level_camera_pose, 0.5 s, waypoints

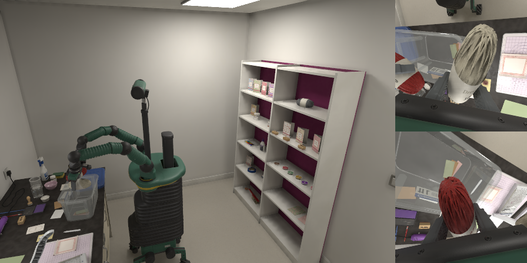R -879 911 1519, -11 88 -46, 82 -18 -54, 49. L -794 874 1342, -27 92 27, 5 30 -95, 48. Base. Camera 1210, 0 35 94, 100 -1 0
R280728630489588454582482446049 L301718585473592527505530405048 B500500500

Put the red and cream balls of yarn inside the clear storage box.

R281735618493587451586480453045 L301724580475592530505532405044
